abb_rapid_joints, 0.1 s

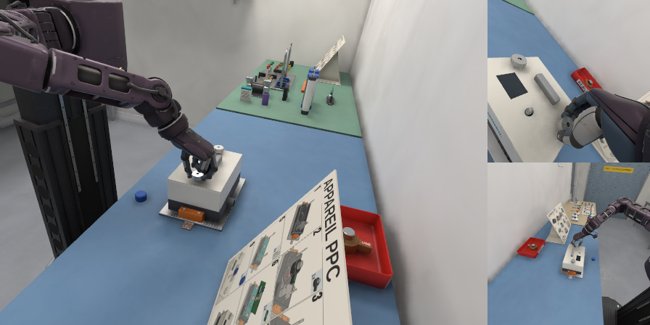R joints 103 51 -119 115 58 -43 54, 502 -133 976, -1 -1 -100, 90 44 -1, 17, tips 11 23 105, 20 52 105, 5 54 105, -9 36 47, -18 35 43. Torso joints 702. Base. Camera 805 -632 1358, -31 80 -50, 90 42 11
MoveAbsJ [102.7,51.1,-118.9,115.2,58.4,-43.2,53.8], vmax, fine, tool0;
g_MoveTo 17.5;
Set_thumb [11.1,23.2,104.6];
Set_index [19.9,52.1,104.6];
Set_middle [4.7,54.4,104.9];
Set_ring [-8.5,36.1,47.1];
Set_little [-18.2,35.1,42.7];
Set_torso [702.0];
Set_base [0.0,0.0,0.0];

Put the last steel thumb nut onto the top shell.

MoveAbsJ [98.5,47.4,-113.5,118.8,48.2,-63.8,85.2], vmax, fine, tool0;
g_MoveTo 2.6;
Set_thumb [14.2,38.2,99.6];
Set_index [18.7,47.0,102.8];
Set_middle [4.7,44.4,100.9];
Set_ring [-9.0,35.7,46.7];
Set_little [-17.7,34.3,43.2];
Set_base [0.1,0.1,0.0];
